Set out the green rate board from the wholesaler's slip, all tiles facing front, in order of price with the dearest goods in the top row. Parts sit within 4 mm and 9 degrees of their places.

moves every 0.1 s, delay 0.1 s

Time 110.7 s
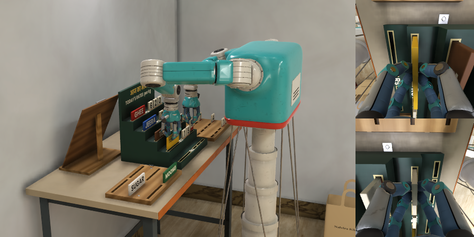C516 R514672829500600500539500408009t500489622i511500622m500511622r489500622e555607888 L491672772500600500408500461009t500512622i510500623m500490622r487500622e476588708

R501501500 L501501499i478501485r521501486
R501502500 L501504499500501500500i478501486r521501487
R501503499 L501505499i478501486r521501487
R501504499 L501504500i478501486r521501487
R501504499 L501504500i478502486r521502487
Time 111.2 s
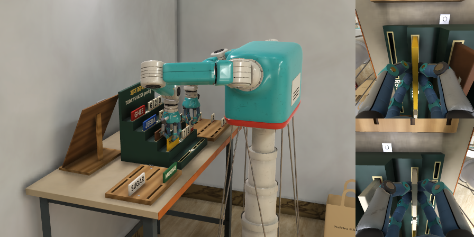C516 R514673830500600500539500408009t500489622i511500622m500511622r489500622e555608888 L491674772500600500408500462009t500512622i510500623m500490622r487500622e476589708

R501504500 L501504500i478502486m499521486r521502487
R501505500 L501504499i478502485m499521486r521502486
R501505500 L501504499i478502485m499521486r521502486
R501504499 L501504500i478502485m499521486r521502486
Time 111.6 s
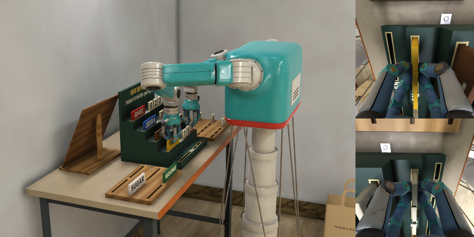C516 R514675830500600500539500408009t500489622i511500622m500511622r489500622e555609887 L491676772500600500408500462009t500512622i510500623m500490622r487500622e476591708

Li478502485m499521486r521502486
R501498500 L501498500i478502485m499521486r521502487
Li478502485m499521486r521502487
Li478502486m499521486r521502487
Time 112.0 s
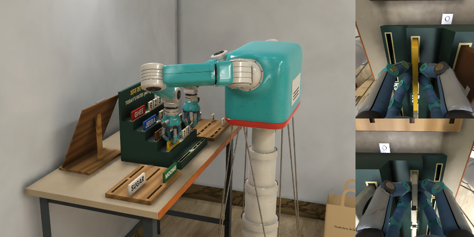C516 R514677830500600500539500408009t500489622i511500622m500511622r489500622e555610887 L491677772500600500408500462009t500512622i510500623m500490622r487500622e476592709

Li478502486m499521486r521502487
Li478502486m499521486r521502487
Li478502485m499521486r521502487
Rt500511494i481501489m500483490r518501489 L501499499t500487493i482502489m499517490r517502490
Rt500504498i492500497m500493497r507500497 Lt500495498i493501497m500507497r507501497
Rt500499500i501500500m500501500r499500500 Lt500501500i501500500m500499500r499500500
Rt500498500i502500500m500502500r498500500 Lt500502500i502500500m500498500r498500500
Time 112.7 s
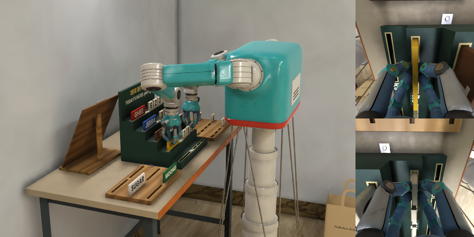C516 R514676830500600500539500408011t500488623i512500623m500512623r488500623e555610887 L491677772500600500408500462010t500513623i511500623m500490623r487500622e476592708

Rt500497499i503500499m500503499r497500499 Lt500503499i503500499m500497499r497500499
Rt500496499i503500499m500504499r496500499 Lt500504500i504500500m500496500r496500500
Rt500491500i510500500m500509500r491500500 Lt500509500i512500500m500488500r490500501
Rt500492501m500509501
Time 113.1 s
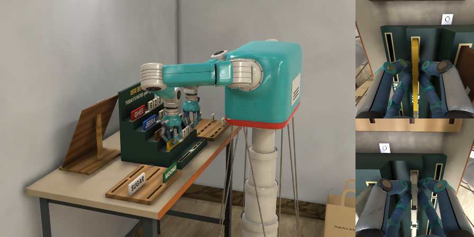C516 R514676830500600500539500408019t500483622i515500622m500516622r484500622e555610887 L491677772500600500408500462019t500517623i515500623m500486623r483500622e476592708

Rt500495501m500506501r494500501 Lt500504500i507500500m500493500r496500500
Lr499500500
L500498500
R501491500 L500493500
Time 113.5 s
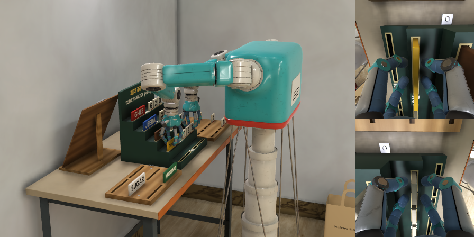C516 R514676830500600500539500408032t500477623i523500623m500523623r477500623e555610887 L491677772500600500408500462033t500523623i523500623m500477623r477500623e476592708

R502483502 L500487499
R506479507 L501481496
R511481515 L501479491
R519489527 L500483482
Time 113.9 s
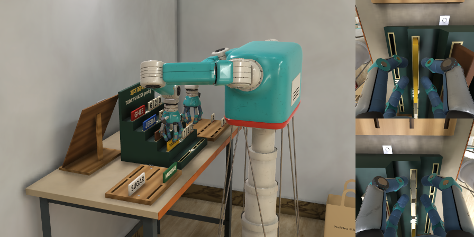C516 R516670832500600500539500408033t500477623i523500623m500523623r477500623e556607889 L491671771500600500408500462033t500523623i523500623m500477623r476500623e476589707

R526498537 L500490473
R530505542 L499496464
R531509543 L499500458
R531510543 L499505455
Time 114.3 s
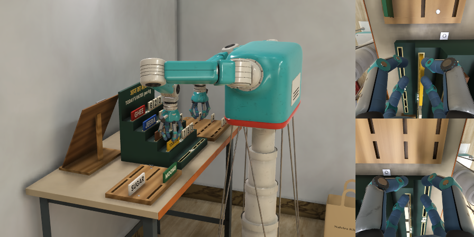C516 R527670848500600500539500408033t500477623i523500623m500523623r477500623e570603900 L490668758500600500408500462033t500523623i523500623m500477623r476500623e477585696

R531511543 L498509456e510498461
R530511543 L498513457e511498466
R530511544 L499515459
R531511544 L499517459
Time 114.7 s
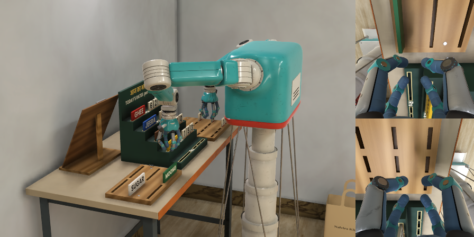C516 R540675866500600500539500408033t500477623i523500623m500523623r477500623e590599909 L489673740500600500408500462033t500523623i523500623m500477623r476500623e481584679

R531512543500500500500 L499517459
R529510541 L498514463
R526509537e528485501 L499512469
R520507528e518488500 L499509478
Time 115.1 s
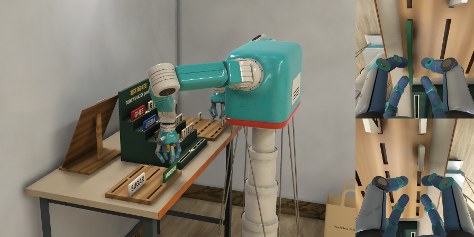C516 R553681884500600500539500408033t500477623i523500623m500523623r477500623e608593911 L488680723500600500408500462033t500523623i523500623m500477623r476500623e487585665

R513505518 L500505485
R506502509 L500502493
L500499498
L500499500
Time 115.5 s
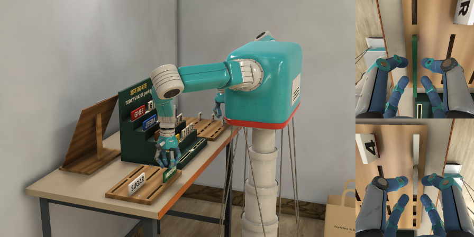C516 R557683891500600500539500408033t500477623i523500623m500523623r477500623e614590911 L488683718500600500408500462033t500523623i523500623m500477623r476500623e490585660

hold
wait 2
R501505500t500505500i495500500m500496500r504500500
R501511500
R501513499t500505500m500496500r504500500
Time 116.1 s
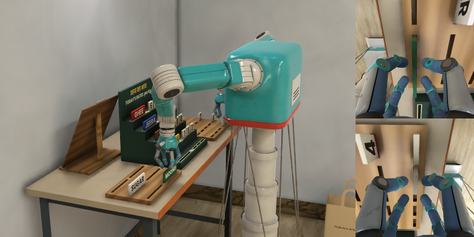C516 R557684891500600500539500408031t500478623i523500623m500522623r478500623e614590911 L487682718500600500408500462033t500523623i523500623m500477623r476500623e490585660

R500510499t500505500i495500500m500496500r505500500
R501507500t500505500i495500500m500496500
R501504500t500505500i495500500m500496500r505500500
Rt500505500i495500500m500496500r505500500
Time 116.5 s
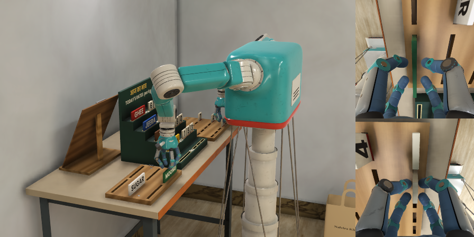C516 R557689891500600500539500408019t500485623i517500623m500517623r483500623e613593911 L487683718500600500408500462033t500523623i523500623m500477623r476500623e490585660

Rt500505500i495500500m500496500r505500500
Rt500499500i500500499m500495500r505500500
R500497500t500501499i498500499m500499499r502500499
R500491499t500508496i488500494m500491495r509500495
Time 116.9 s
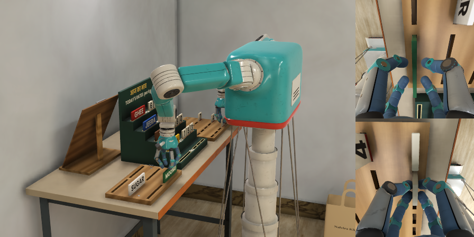C516 R558689891500600500539500408013t500487624i515500624m500514624r487500624e613594911 L487683718500600500408500462033t500523623i523500623m500477623r476500623e490585660

R499483497t500515492i480500489m500483489r518500489
R496480490t500518489i475500484m500477485r523500484
R493483480i476500485m500478486r522500486
R487489467t500516490r521500486
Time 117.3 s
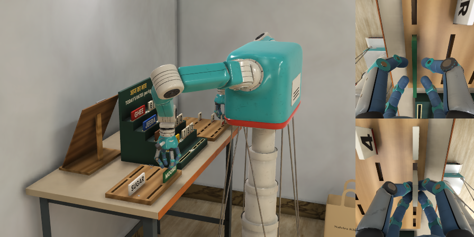C516 R556683888500600500539500408009t500490622i512500623m500512622r490500622e613591911 L488682718500600500408500462033t500523623i523500623m500477623r476500623e490585660

R483494457
R482496451e465520497
R481497450e461520495
R481498450e458523491
